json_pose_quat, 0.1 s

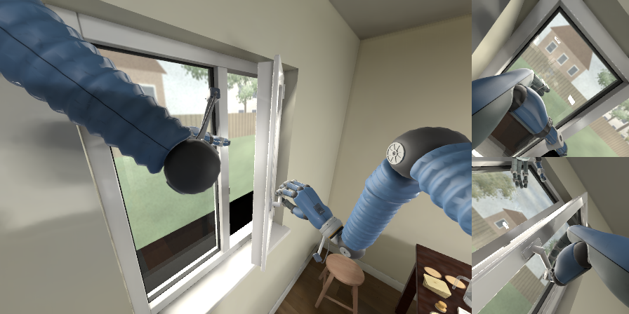R 828 -131 1424, 81 53 -24, 6 34 94, 11, tips 29 53 199, 37 89 198, 7 90 197, -22 91 194. L 628 199 1737, 97 -15 -18, -16 -99 -4, 154, tips 26 17 196, 37 -167 199, 7 -168 200, -22 -169 194. Camera 119 10 1840, 95 12 -30, 12 -99 0
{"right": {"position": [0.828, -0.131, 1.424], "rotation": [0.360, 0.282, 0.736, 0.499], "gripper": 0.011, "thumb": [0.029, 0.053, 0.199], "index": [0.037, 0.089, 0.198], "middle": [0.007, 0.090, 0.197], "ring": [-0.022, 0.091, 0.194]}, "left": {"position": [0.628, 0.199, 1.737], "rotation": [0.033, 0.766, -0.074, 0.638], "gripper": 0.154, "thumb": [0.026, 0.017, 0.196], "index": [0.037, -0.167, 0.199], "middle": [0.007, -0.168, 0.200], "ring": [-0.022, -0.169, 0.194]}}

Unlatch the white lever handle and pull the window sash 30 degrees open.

{"right": {"position": [0.828, -0.143, 1.427], "rotation": [0.356, 0.278, 0.737, 0.503], "gripper": 0.000, "thumb": [0.029, 0.083, 0.189], "index": [0.037, 0.082, 0.195]}, "left": {"position": [0.628, 0.198, 1.738], "rotation": [0.032, 0.765, -0.074, 0.639]}}
